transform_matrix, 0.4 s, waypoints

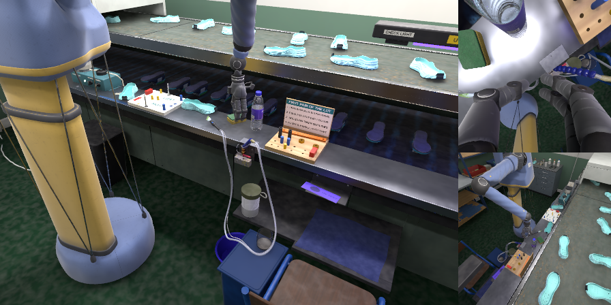R 319 -719 873, -3 -3 -100, -82 -57 5, 20, tips 0 -22 176, 15 21 178, -15 20 178. Base. Camera -1011 -1080 1562, 80 24 -55, 30 -96 1
matrix: 0.566 -0.824 -0.034 0.319 -0.824 -0.565 -0.033 -0.719 0.008 0.046 -0.999 0.873; gripper: 0.020; thumb: 0.000 -0.022 0.176; index: 0.015 0.021 0.178; middle: -0.015 0.020 0.178
base: 0.000 0.000 0.000

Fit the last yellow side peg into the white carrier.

matrix: 0.638 -0.769 -0.033 0.289 -0.770 -0.636 -0.050 -0.840 0.017 0.057 -0.998 0.861
